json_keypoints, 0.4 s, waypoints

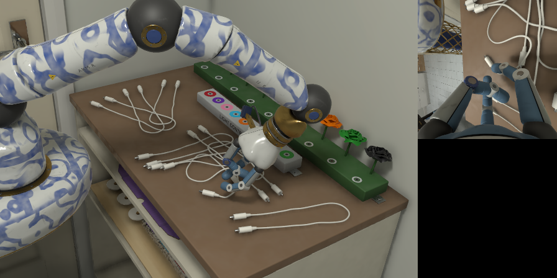R 445 -195 905, -46 41 -79, 65 -45 -61, 26, tips 0 28 103, 15 8 147, -15 9 147. Base. Camera -67 -922 1585, 45 70 -55, 85 -52 4
{"arm": {"points": [500.6, -244.2, 999.7, 430.5, -185.0, 919.0, 460.4, -205.4, 891.0], "thumb": [0.0, 28.3, 102.5], "index": [15.4, 8.4, 146.9], "middle": [-14.6, 8.5, 146.6]}, "base": [0.0, 0.0, 0.000]}

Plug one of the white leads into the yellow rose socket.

{"arm": {"points": [497.6, -263.6, 976.3, 431.0, -186.1, 909.3, 452.1, -210.5, 876.1], "thumb": [0.0, 28.3, 101.9], "index": [15.9, 7.9, 146.6], "middle": [-15.1, 8.5, 146.6]}, "base": [-0.1, 0.1, 0.000]}
